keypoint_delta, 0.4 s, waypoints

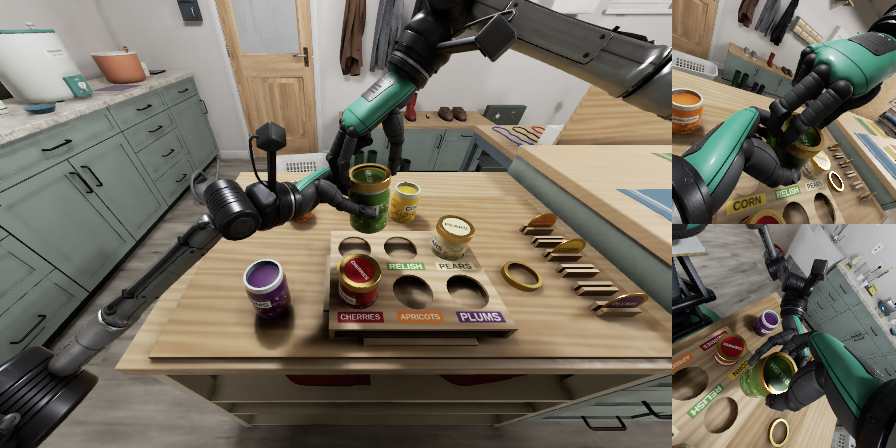R 54 183 331, 8 100 5, -96 9 -27, 66, tips 16 5 125, 24 86 126, 6 86 125, -10 42 56, -22 42 51. L 54 232 330, 93 37 1, 1 0 -100, 65, tips 14 -8 125, 21 -88 126, 4 -88 126, -13 -86 121, -27 -84 109. Base. Head 0 30. Camera 435, 0 66 75, 100 0 0

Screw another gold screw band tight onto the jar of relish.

R496499502487502437531498559t500514500i498493500m500491499r500500501l501499501 L499498499499500515499500486t504467495i500519499m500510498r500505500l500500500 B500500500
